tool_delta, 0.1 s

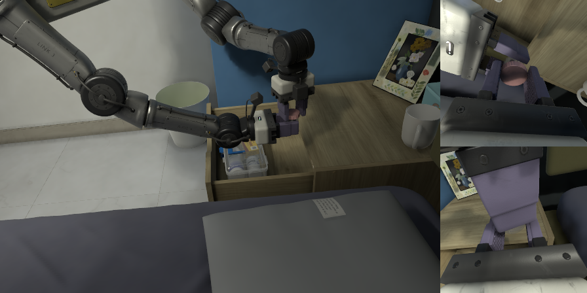R 139 529 789, 100 0 4, 4 -1 -100, 33. L 138 491 789, 0 100 0, 94 0 33, 38. Camera 1100, -6 59 80, 99 10 0

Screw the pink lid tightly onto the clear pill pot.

R501501501500500501468 L501499501500500558463
